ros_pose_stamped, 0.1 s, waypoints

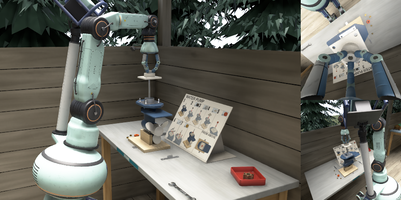R 344 95 1147, -1 -2 -100, 89 46 -1, 22, tips 0 -19 147, 16 9 147, -17 9 146. Base. Camera -430 -1376 1313, 46 87 -20, 88 -47 0
pose: {position: {x: 0.3437, y: 0.0949, z: 1.1467}, orientation: {x: 0.519, y: 0.855, z: -0.010, w: 0.003}}
gripper: {position: 0.0217}
thumb: {thumb_x: 0.0000, thumb_y: -0.0189, thumb_z: 0.1466}
index: {index_x: 0.0162, index_y: 0.0093, index_z: 0.1465}
middle: {middle_x: -0.0165, middle_y: 0.0091, middle_z: 0.1464}
base: {forward: 0.0000, left: 0.0000, turn_left: 0.000}

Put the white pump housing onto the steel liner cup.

pose: {position: {x: 0.3417, y: 0.0942, z: 1.1377}, orientation: {x: 0.519, y: 0.855, z: -0.001, w: 0.003}}
gripper: {position: 0.0076}
thumb: {thumb_x: 0.0000, thumb_y: -0.0098, thumb_z: 0.1426}
index: {index_x: 0.0044, index_y: 0.0019, index_z: 0.1407}
middle: {middle_x: -0.0058, middle_y: 0.0025, middle_z: 0.1413}
base: {forward: -0.0002, left: 0.0001, turn_left: 0.000}
